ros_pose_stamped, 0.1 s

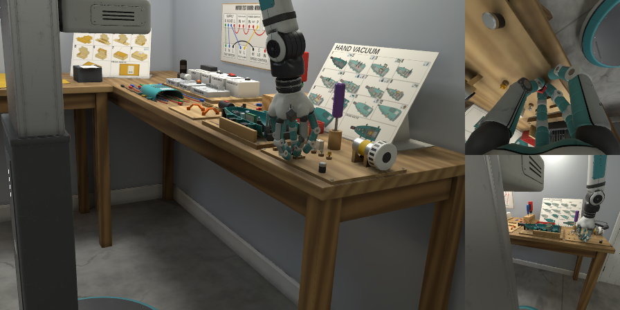R 454 -311 881, 19 1 -98, -4 100 0, 6, tips 0 -8 147, 28 -9 146, 5 11 149, -8 10 149, -27 -9 147. Base. Camera -221 -1229 1179, 46 84 -27, 88 -47 4
pose: {position: {x: 0.4537, y: -0.3113, z: 0.8811}, orientation: {x: -0.022, y: 0.995, z: 0.002, w: 0.095}}
gripper: {position: 0.0057}
thumb: {thumb_x: 0.0000, thumb_y: -0.0079, thumb_z: 0.1474}
index: {index_x: 0.0279, index_y: -0.0092, index_z: 0.1465}
middle: {middle_x: 0.0050, middle_y: 0.0110, middle_z: 0.1487}
ring: {ring_x: -0.0082, ring_y: 0.0095, ring_z: 0.1492}
little: {little_x: -0.0274, little_y: -0.0088, little_z: 0.1467}
base: {forward: 0.0000, left: 0.0000, turn_left: 0.000}

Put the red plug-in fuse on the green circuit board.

pose: {position: {x: 0.4535, y: -0.3110, z: 0.8808}, orientation: {x: -0.024, y: 0.995, z: 0.002, w: 0.095}}
gripper: {position: 0.0000}
thumb: {thumb_x: 0.0000, thumb_y: -0.0068, thumb_z: 0.1457}
index: {index_x: 0.0278, index_y: -0.0092, index_z: 0.1464}
middle: {middle_x: 0.0049, middle_y: 0.0089, middle_z: 0.1477}
ring: {ring_x: -0.0040, ring_y: 0.0053, ring_z: 0.1464}
little: {little_x: -0.0276, little_y: -0.0092, little_z: 0.1463}
base: {forward: -0.0001, left: -0.0001, turn_left: 0.000}
